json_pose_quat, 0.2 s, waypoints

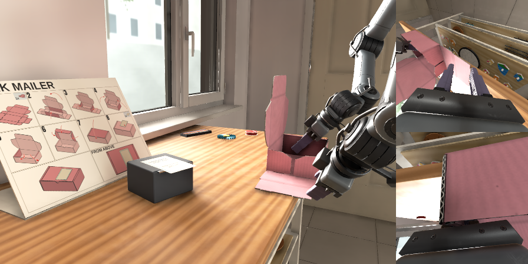R 356 -92 771, 66 1 -75, -7 100 -5, 14. L 228 274 782, 45 -61 -65, 17 78 -61, 39. Base. Camera 135 974 1034, 49 -85 -20, -87 -50 0
{"right": {"position": [0.356, -0.092, 0.771], "rotation": [0.352, -0.040, 0.935, -0.009], "gripper": 0.014}, "left": {"position": [0.228, 0.274, 0.782], "rotation": [0.250, 0.004, 0.908, -0.335], "gripper": 0.039}, "base": [0.000, 0.000, 0.000]}

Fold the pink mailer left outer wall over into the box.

{"right": {"position": [0.357, -0.093, 0.769], "rotation": [0.358, -0.043, 0.933, -0.018], "gripper": 0.010}, "left": {"position": [0.212, 0.307, 0.743], "rotation": [0.288, -0.149, 0.867, -0.378]}, "base": [0.000, 0.000, 0.001]}
